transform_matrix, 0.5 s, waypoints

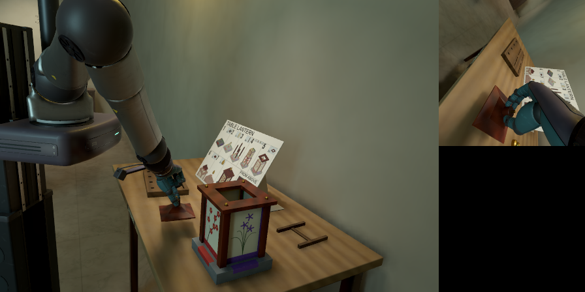R 316 132 901, 40 13 -91, -32 95 0, 16, tips 15 29 124, 24 59 126, 7 61 125, -10 40 59, -21 40 54. Base. Camera 507 -671 1294, -8 96 -26, 99 10 7
matrix: -0.861 -0.319 0.397 0.316 -0.289 0.948 0.134 0.132 -0.419 0.000 -0.908 0.901; gripper: 0.016; thumb: 0.015 0.029 0.124; index: 0.024 0.059 0.126; middle: 0.007 0.061 0.125; ring: -0.010 0.040 0.059; little: -0.021 0.040 0.054
base: 0.000 0.000 0.000

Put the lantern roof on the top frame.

matrix: -0.835 -0.396 0.383 0.321 -0.360 0.918 0.166 0.129 -0.417 0.001 -0.909 1.039; gripper: 0.001; thumb: 0.017 0.051 0.117; index: 0.022 0.049 0.121; middle: 0.006 0.050 0.120; ring: -0.010 0.041 0.057; little: -0.022 0.042 0.051
